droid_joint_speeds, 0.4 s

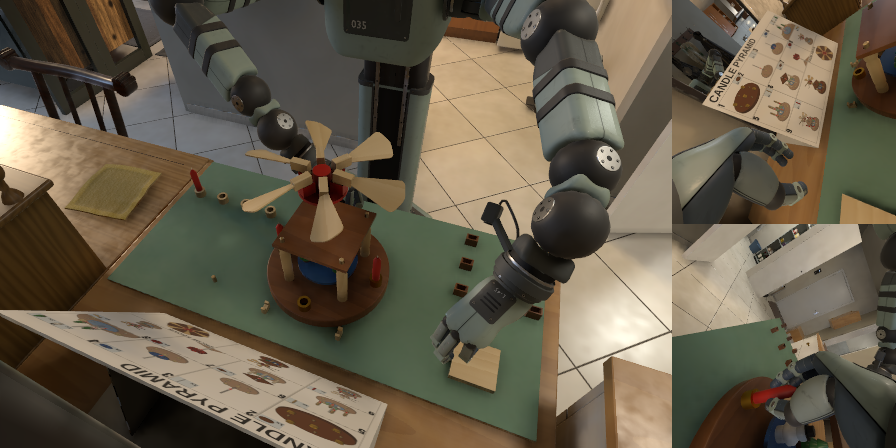R joints 99 22 57 98 9 -9 -111, 474 61 81, 22 23 -95, -13 97 21, 8, tips 12 28 104, 20 50 106, 5 46 105, -9 36 46. L joints 105 22 12 37 -18 -44 -42, 700 298 152, 0 0 -100, -82 58 0, 30, tips 12 -18 104, 20 -61 105, 6 -61 105, -8 -34 55. Torso joints 728. Base. Camera 968 244 646, -61 -25 -75, -36 93 -2

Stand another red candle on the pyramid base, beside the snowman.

[0.00, -0.01, 0.00, 0.00, 0.00, 0.01, 0.00, 0.81, 0.000, -0.014, 0.000, 0.001, 0.015, 0.001, 0.000, 0.016, 0.001, 0.000, 0.000, 0.000, 0.00, 0.00, 0.00, 0.01, 0.00, 0.00, 0.00, 0.63, 0.000, 0.000, 0.000, 0.000, 0.000, 0.000, 0.000, 0.000, 0.000, 0.000, 0.000, 0.000, 0.000, 0.000, 0.000, 0.000]
